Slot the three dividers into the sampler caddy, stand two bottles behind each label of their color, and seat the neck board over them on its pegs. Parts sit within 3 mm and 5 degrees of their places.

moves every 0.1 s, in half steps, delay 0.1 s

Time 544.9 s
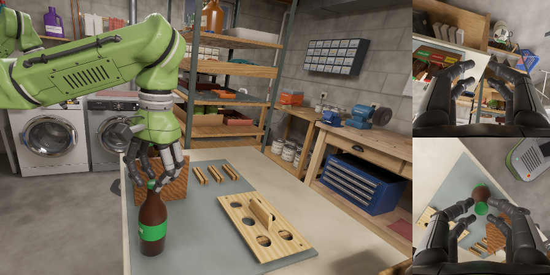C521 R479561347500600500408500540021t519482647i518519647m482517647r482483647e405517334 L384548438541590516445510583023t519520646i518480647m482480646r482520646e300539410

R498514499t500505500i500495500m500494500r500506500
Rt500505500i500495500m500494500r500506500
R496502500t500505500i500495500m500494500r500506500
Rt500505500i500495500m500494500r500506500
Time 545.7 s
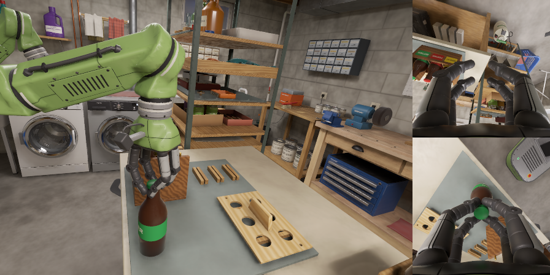C521 R479564346500600500408500540000t519493647i518508647m482507648r482493648e404519333 L384548438541590516445510583023t519520646i518480647m482480646r482520646e300539410

R497496501t500511495i500485493m500483492r500517492
R497484501t499516491i500478488m500476487r500524487
R498464503t499517491i500477487m500475485r500525485
R501434517m500475486
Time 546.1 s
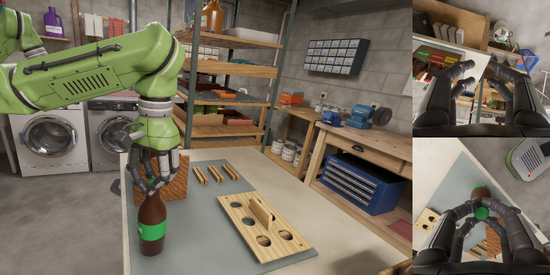C521 R479562347500600500408500540000t519495646i518506646m482506647r482495647e404518333 L384548438541590516445510583023t519520646i518480647m482480646r482520646e300539410

R501410533r500524486
R501400549i500478488
R499404560
R501410568
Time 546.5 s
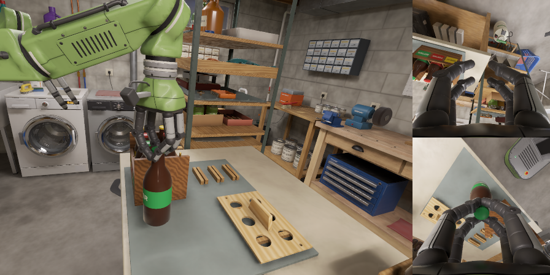C521 R479545354501600500408501540000t519495646i518506646m482506647r482495647e407508337 L384548438541590516445510583023t519520646i518480647m482480646r482520646e300539410

R500414573
R496422580
R495430586503502499500
R494442592
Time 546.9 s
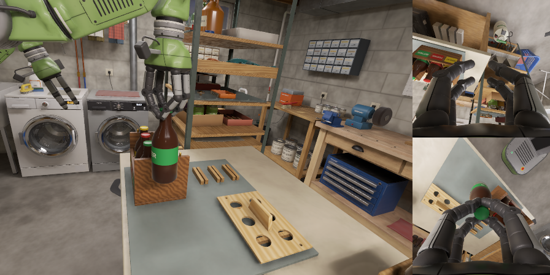C521 R480528371500600500409500540000t519495646i518506646m482506647r482495647e411493344 L384548438541590516445510583023t519520646i518480647m482480646r482520646e300539410

R491450595
R492460591
R491470584502500497500
R494482569
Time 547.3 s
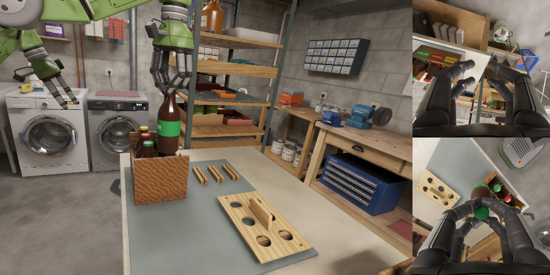C521 R479519391500600500409500541000t519495646i518506646m482506647r482495647e415484355 L384548438541590516445510583023t519520646i518480647m482480646r482520646e300539410

R498494553
R503512530
R505534510
R505558499
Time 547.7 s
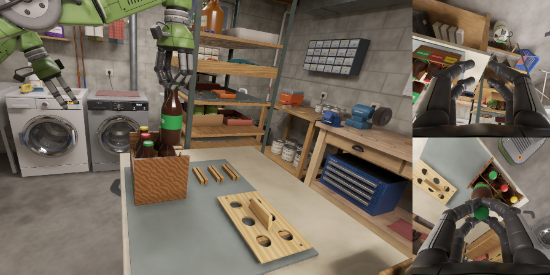C521 R479520402501600501409501541000t519495646i518506646m482506647r482495647e417484363 L384548439541590516445510583023t519520646i518480647m482480646r482520646e300539410

R505572496502500501500e505554499
R500566496501500503500e499540497 Le500496500
R499552497e501532498
R497534498e498524499
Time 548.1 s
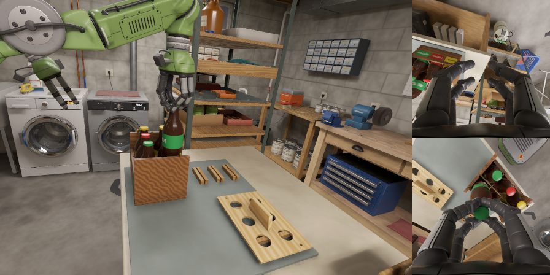C521 R481536401500600501409499541000t519495646i518506646m482506647r482495647e418496362 L384548438541590516445510583023t519520646i518480647m482480646r482520646e299538410

R497520498
R497504498
hold
R497494498
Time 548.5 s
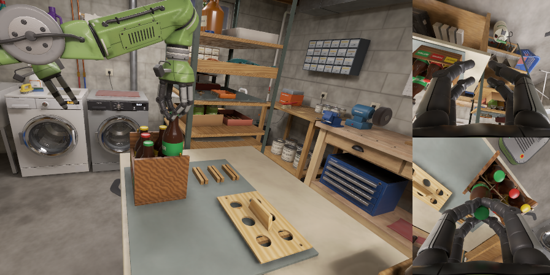C521 R481540401500600501409500541000t519495646i518506646m482506647r482495647e417499362 L384548438541590516445510583023t519520646i518480647m482480646r482520646e299539410

hold
hold
hold
hold
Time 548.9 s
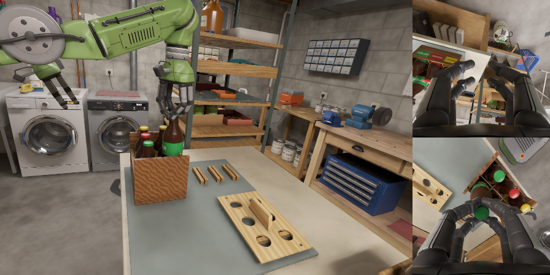C521 R481540401500600501409500541000t519495646i518506646m482506647r482495647e417499362 L384548438541590516445510583023t519520646i518480647m482480646r482520646e299539410

R495494497
hold
hold
hold
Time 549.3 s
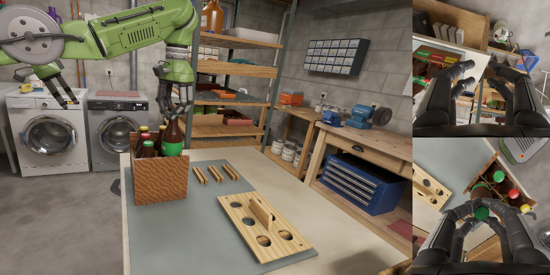C521 R480539401500600501409500541000t519495646i518506646m482506647r482495647e417499362 L384548438541590516445510583023t519520646i518480647m482480646r482520646e299539410

R499498495
R500502493
R499506495
R498508496
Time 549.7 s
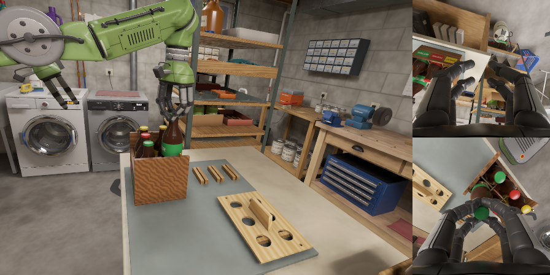C521 R481540401500600501409499541000t519495646i518506646m482506647r482495647e417499362 L384548438541590516445510583023t519520646i518480647m482480646r482520646e299539410

R497514498
R497518498
R497530498
R498544499
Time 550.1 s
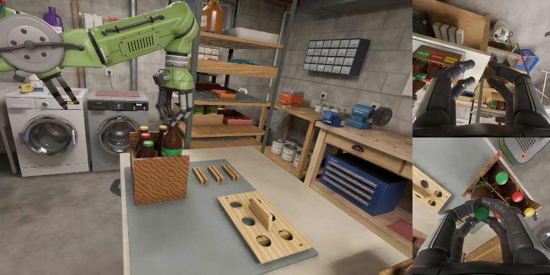C521 R481545401500600501409500541000t519495646i518506646m482506647r482495647e417502361 L384548438541590516445510583023t519520646i518480647m482480646r482520646e299539410

R497556498
R497554498
R497542498
R498526499
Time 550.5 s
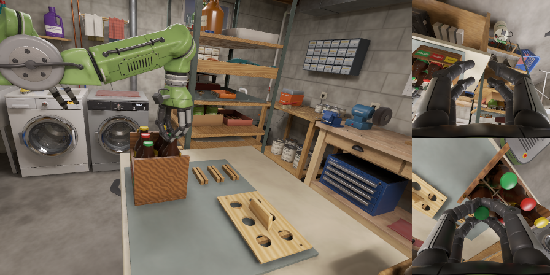C521 R481557401499600501409499541000t519495646i518506646m482506647r482495647e416510361 L384548438541590516445510583023t519520646i518480647m482480646r482520646e299539410

R497514498
R497510498
R497506498
R497504498
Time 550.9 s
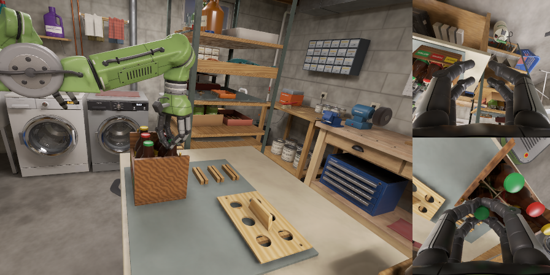C521 R481562401500600501409499541000t519495646i518506646m482506647r482495647e416513361 L384548438541590516445510583023t519520646i518480647m482480646r482520646e299539410

hold
hold
R498502499t500512493i500481489m500479488r500520488
Rt500499498i500496496m500495495r500505495
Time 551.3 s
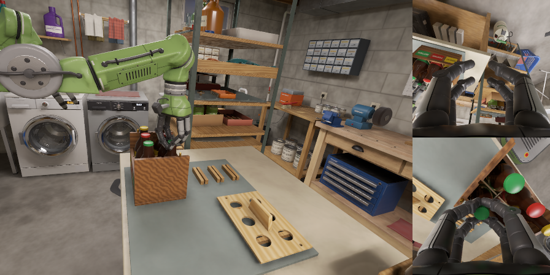C521 R481562400500600501409500541000t519495646i518506646m482506647r482495647e416514361 L384548438541590516445510583023t519520646i518480647m482480646r482520646e299539410

R498500499t500485500i500513500m500513499r500486499
R498496499t499483500i500519501m500519500r500480500
R498482499t499483501i500520502m500518501
R497466498500498500500t500491501i500515501m500514501
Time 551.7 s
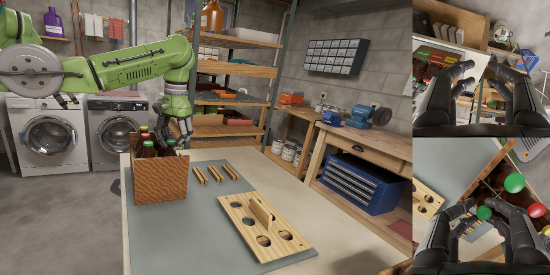C521 R481561401500600501409500541027t518479646i518521646m482520646r482479646e416513361 L384548438541590516445510583023t519520646i518480647m482480646r482520646e300539410

R498452496500492500500i500505501m500505501
R501444491500484500500
R504456481500480500500i500498500
R507478469498480499500m500499500
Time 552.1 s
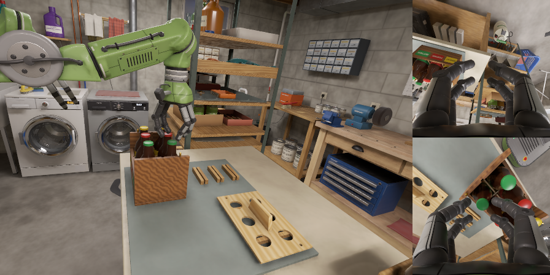C521 R481552400500600501406500533036t519475647i518527647m482526647r482475646e416509361 L384548438541590516445510583023t519520646i518480647m482480646r482520646e299539410

R515506448497478501500
R523524427499476502500
R530538415500476500500
R533546415500476500500
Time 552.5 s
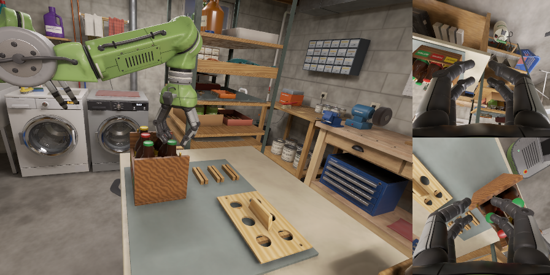C521 R485554388500600500401500517035t519475647i518525647m482525647r482475646e417508356 L384548439541590516446510583023t519520646i518480647m482480646r482520646e300539410

R535554418498476499500
R536560426498478499500
R537566431499478497500
R536566437499478497500
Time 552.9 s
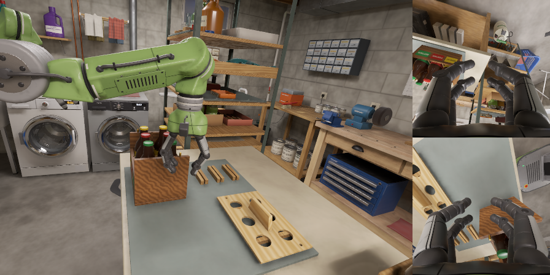C521 R493567371499600500400499500035t519475647i518525647m482525647r482475646e420513347 L384548438541590516445510583023t519520646i518480647m482480646r482520646e300539410

R531558449501482498500
R525548459501486498500
R517532473499490497500
R508518484499492497500
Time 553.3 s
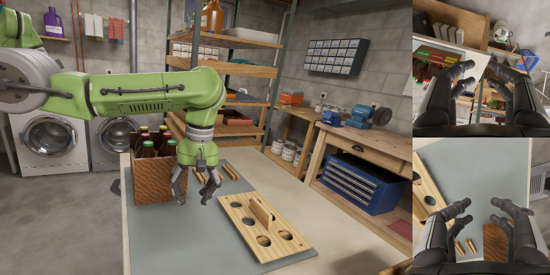C521 R500579360499600500401499486035t519475647i518525647m482525647r482475646e425516342 L384548438541590516445510583023t519520646i518480647m482480646r482520646e299539410

R502506492
hold
hold
hold
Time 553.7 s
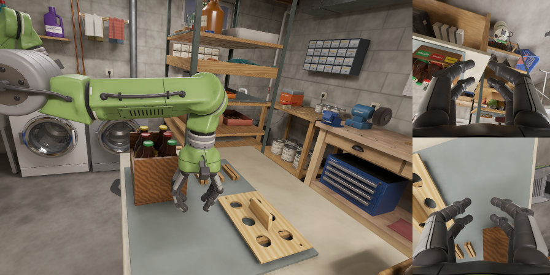C521 R501580359500600500401500484035t519475647i518525647m482525647r482475646e425516341 L384548438541590516445510583023t519520646i518480647m482480646r482520646e299539410

hold
R499500502
hold
hold
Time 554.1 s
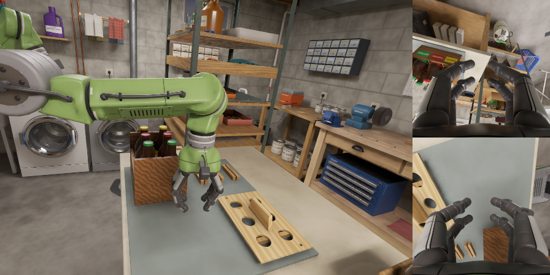C521 R501581359500600500401500484035t519475647i518525647m482525647r482475646e425516341 L384548438541590516445510583023t519520646i518480647m482480646r482520646e299539410

hold
B502497502
B508490507
B516479515
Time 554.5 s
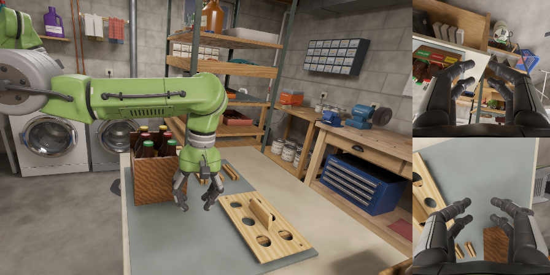C521 R502580359501600500401501484035t519475647i518525647m482525647r482475646e426516341 L384548438541590516445510583023t519520646i518480647m482480646r482520646e300539410

B525469522
B532461528
B537455532
B539452534
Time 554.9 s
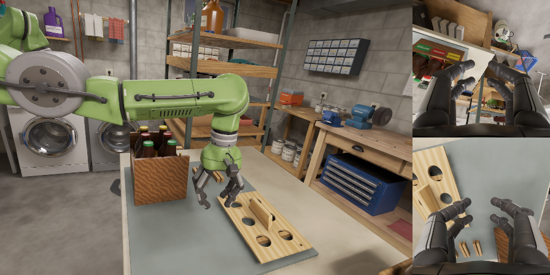C521 R517580363501600500403501477035t519475647i518525647m482525647r482475646e441516340 L394548434540590519439510579023t519520646i518480647m482480646r482520646e311539401

B538453533
B535456531
B531461528
B525470523
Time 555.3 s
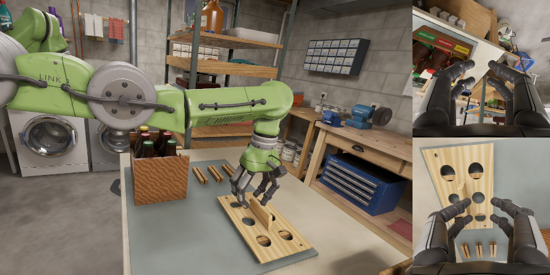C521 R542581370500600500406500467035t519475647i518525647m482525647r482475646e470516339 L412548427537590523431510572023t519520646i518480647m482480646r482520646e333539384

B517480515
B508490507
hold
hold
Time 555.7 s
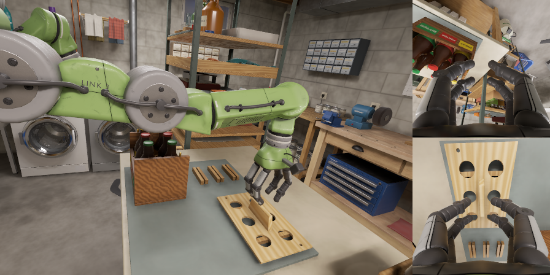C521 R548581373500600500407500464035t519475647i518525647m482525647r482475646e476516340 L417548426536590524429510570023t519520646i518480647m482480646r482520646e339539381

hold
hold
hold
hold
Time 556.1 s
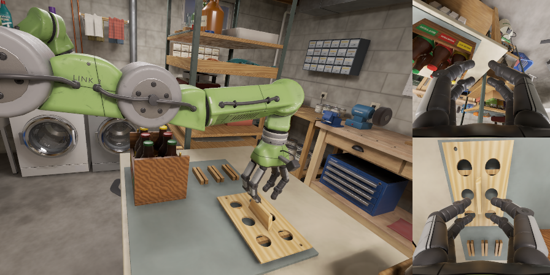C521 R546580373501600500407501464035t519475647i518525647m482525647r482475646e477516340 L415548427537590524429510570023t519520646i518480647m482480646r482520646e339539382

hold
hold
hold
R494506499t500502500i500498500m500498500r500501500
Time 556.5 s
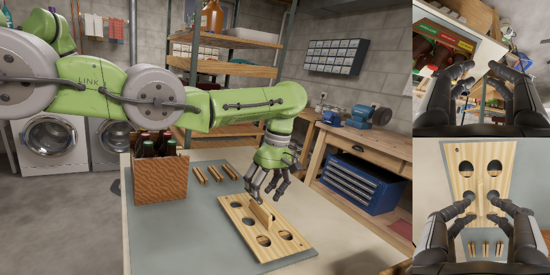C521 R547581373500600500407500464035t519475647i518525647m482525647r482475646e477516340 L416548426537590524429510570023t519520646i518480647m482480646r482520646e339539382

R499520497t500505500i500495500m500494500r500504500
R502530497t500505500
R502534497t500505500i500495500m500494500r500504500
R499532497t500505500i500495500m500494500r500504500
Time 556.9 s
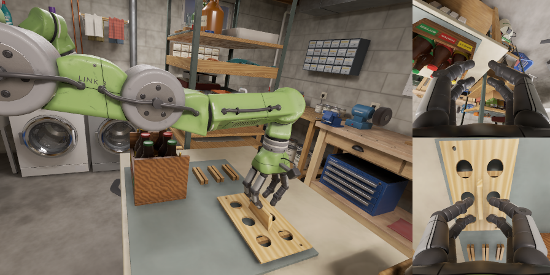C521 R547585373500600500407500464026t519479647i518521647m482520647r482478646e477517340 L415548426537590524429510570023t519520646i518480647m482480646r482520646e339539382

R498526499t500505500i500495500m500494500r500504500
R496514500t500505500i500495500m500494500r500504500
R496508500t500505500i500495500m500494500r500504500
Rt500505500i500495500m500494500r500504500
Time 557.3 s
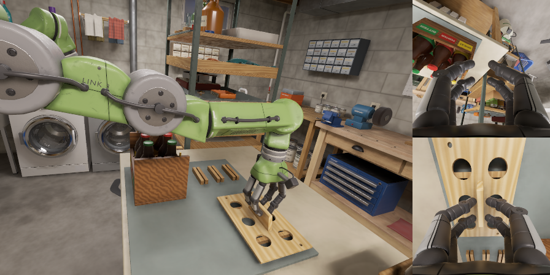C521 R547591373500600500407500464014t519485647i518515647m482514647r482482646e478518340 L416548426537590524429510570023t519520646i518480647m482480646r482520646e339539382

Rt499500500i500495500m500494500r500504500
Ri500495500m500499499r500504500
Rt500499499i500499500r500504500
Rt500507498i500493497m500491496r500506498
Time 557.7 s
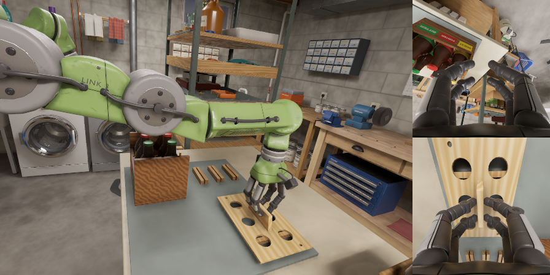C521 R547591373500600500407500464010t518485647i518511647m482511647r482486647e478519340 L415548426537590524429510570023t519520646i518480647m482480646r482520646e339539382

Rt500516493i500480490m500477489r500519491
R498496499t500524488i500469481m500466480r500530482
R498484499t500525487i500466479m500464478r500533480
R495464501
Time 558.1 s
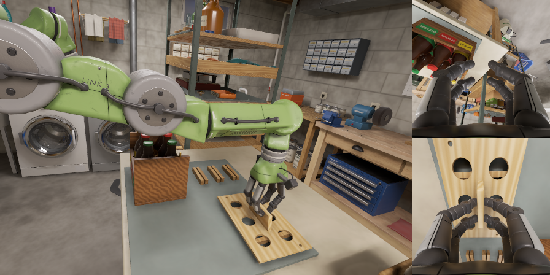C521 R547591373500600500407500464006t518488646i518510646m482509646r482487646e478519340 L416548426537590524429510570023t519520646i518480647m482480646r482520646e339539382

R482438510
R468420523
R453412535
R445414541
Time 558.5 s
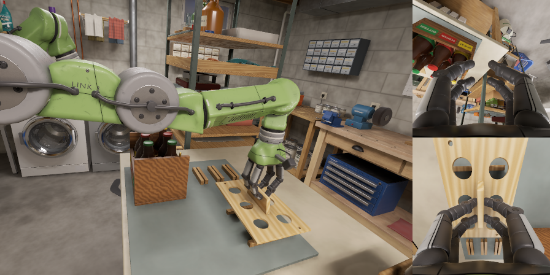C521 R543578376501600500407501464006t518488646i518510646m482509646r482487646e474518341 L416548426537590524429510570023t519520646i518480647m482480646r482520646e339539382

R440418545
R435422545
R434426544
R429428544
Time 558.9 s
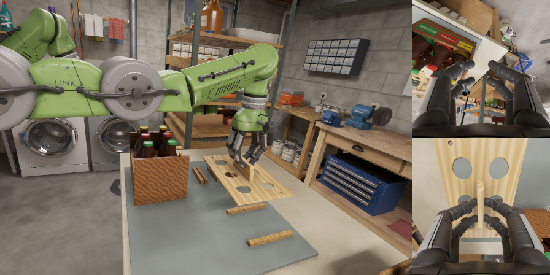C521 R531561386502600500407502464006t518489646i518510646m482509646r482487646e467515344 L416548426537590524429510570023t519520646i518480647m482480646r482520646e339539382

R425432543
R420436543
R416442543
R410452541
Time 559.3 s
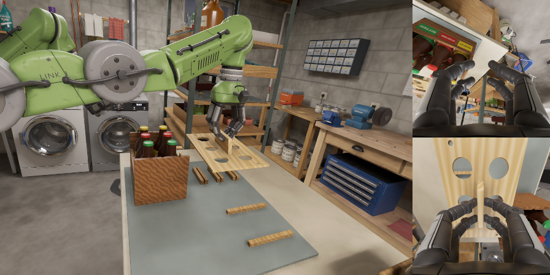C521 R515547395502600500407502464006t518489646i518510646m482509646r482487646e459509347 L416548426537590524429510570023t519520646i518480647m482480646r482520646e339539382

R405464538500500504500
R402476539e449472504 Le502502501
R398486537
R397496536
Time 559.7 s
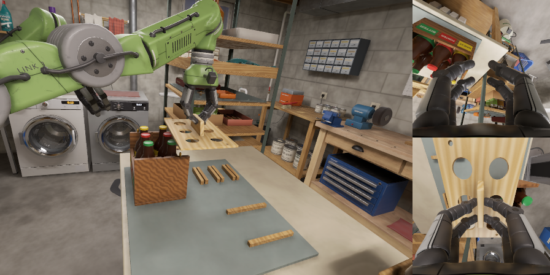C521 R495540404501600500407501464006t518489646i518510646m482509646r482487646e448504349 L415548427537590524429510570023t519520646i518480647m482480646r482520646e339539382

R398508534
R401516532
R416520526
R434520521
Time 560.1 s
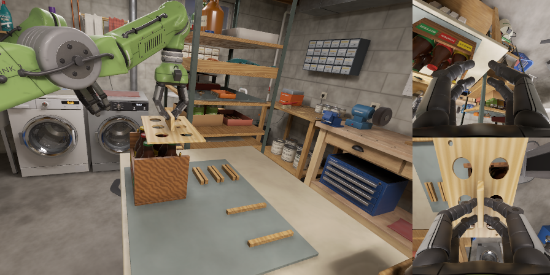C521 R474543411500600500407500464006t518489646i518510646m482509646r482487646e437506349 L415548427537590524429510570023t519520646i518480647m482480646r482520646e339539382

R458518512
R479514504
R491508499
R497502498502498501500
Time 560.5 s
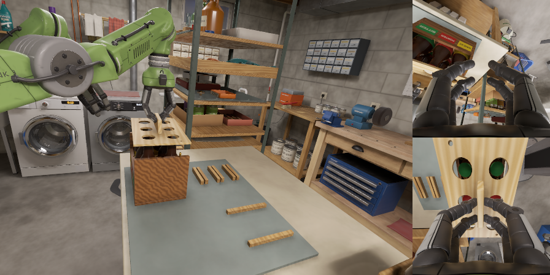C521 R466546414500600500407500464006t518489646i518510646m482509646r482487646e433510349 L415548427537590524429510570023t519520646i518480647m482480646r482520646e339539382

hold
hold
hold
hold
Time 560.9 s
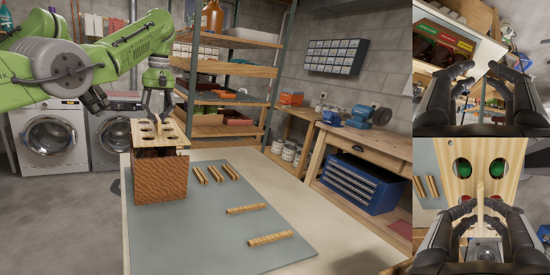C521 R466547414500600501407500463006t518489646i518510646m482509646r482487646e433511349 L415548427537590524429510570023t519520646i518480647m482480646r482520646e339539382

R500496496
hold
hold
hold
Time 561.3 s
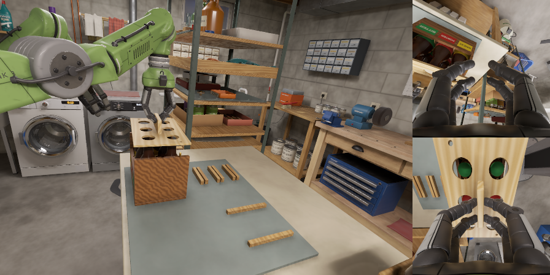C521 R466546414500600501407500463006t518489646i518510646m482509646r482487646e433510349 L415548427537590524429510570023t519520646i518480647m482480646r482520646e339539382

R499502497498498499500
R498504496t500524487i500467480m500465478r500532482
R497504498498498499500
R497504498
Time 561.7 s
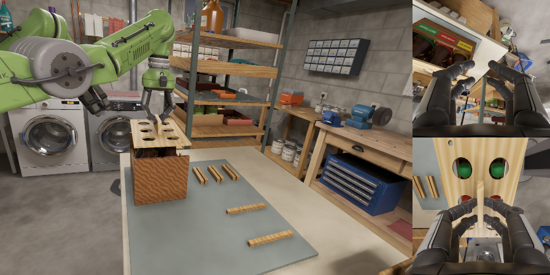C521 R466547414500600500407500462006t518489646i518510646m482509646r482487646e433511349 L415548427537590524429510570023t519520646i518480647m482480646r482520646e339539382

R498508499500498500500
R499514497
R499518497
R499518497
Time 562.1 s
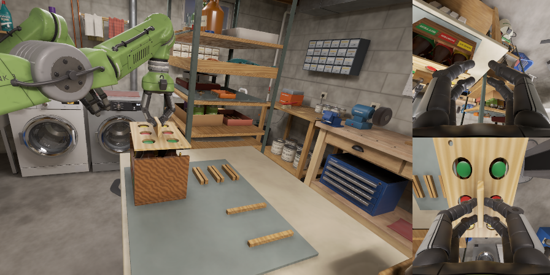C521 R466550414500600499408500461006t518489646i518510646m482509646r482487646e433512349 L415548427537590524429510570023t519520646i518480647m482480646r482520646e339539382

R499512497
R498508496
hold
hold
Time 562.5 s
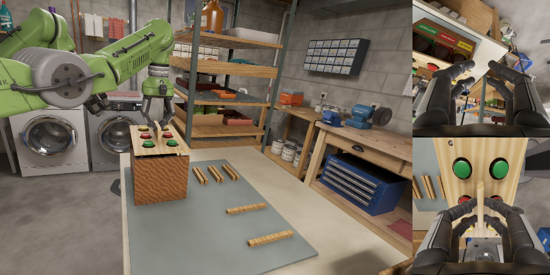C521 R466553414500600499408500461006t518489646i518510646m482509646r482487646e433515349 L415548427537590524429510570023t519520646i518480647m482480646r482520646e339539382

R499498497
hold
hold
R499500497
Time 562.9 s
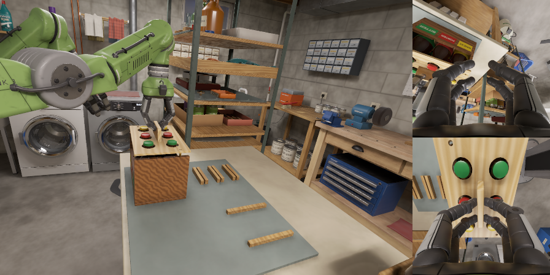C521 R466553414500600499408500461006t518489646i518510646m482509646r482487646e433515349 L415548427537590524429510570023t519520646i518480647m482480646r482520646e339539382

R498502499
R498504499
R499506497
R499508497
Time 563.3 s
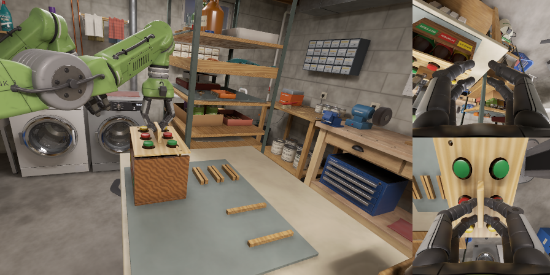C521 R466554414500600499408500461006t518489646i518510646m482509646r482487646e433516349 L415548427537590524429510570023t519520646i518480647m482480646r482520646e339539382

R499510497
R499512497
R499512497
hold
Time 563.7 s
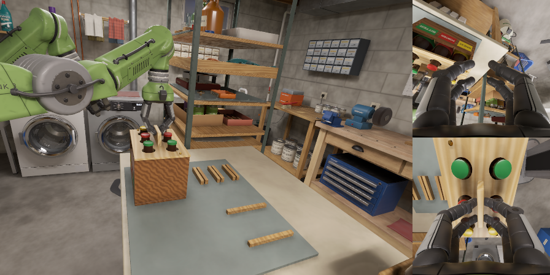C521 R466557414500600499408500461006t518489646i518510646m482509646r482487646e433518349 L415548427537590524429510570023t519520646i518480647m482480646r482520646e339539382

hold
Rt500519491i500475487m500472485r500525488
Rt500507497i500491496m500490496r500509497
Rt500499500i500501500m500501500r500499500
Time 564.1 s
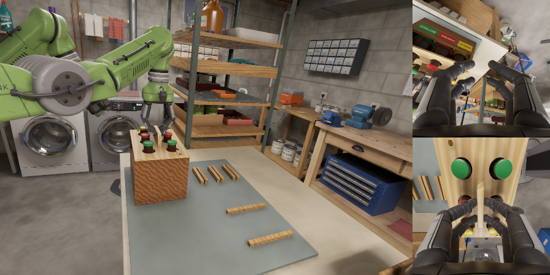C521 R466557414500600499408500461006t518488646i518510646m482509646r482487646e433518349 L415548427537590524429510570023t519520646i518480647m482480646r482520646e339539382

R498496496t500499500i500501500r500499500
R498486496t500498500i500501500m500501500r500499500
R499472497t500498500i500502500m500502500r500499500
R506462494t500495500i500506500m500507500r500495500
